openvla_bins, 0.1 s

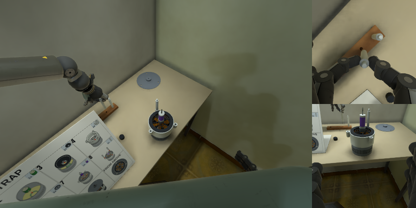R 261 242 498, -64 -47 61, 73 -61 30, 126, tips 0 -75 145, 23 74 147, 0 74 147, -23 74 147. L -309 -23 777, -1 31 95, 100 -3 2, 9, tips 0 15 145, 23 -81 144, 0 -12 146, -23 -85 143. Base. Camera 774, 0 -57 -82

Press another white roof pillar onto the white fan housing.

128 128 128 128 128 128 255 128 128 128 128 128 128 128 128 128 128 128 128 136 122 116 128 131 132 0 128 128 128 128 128 128 128 128 128 128 128 128 128 128 128
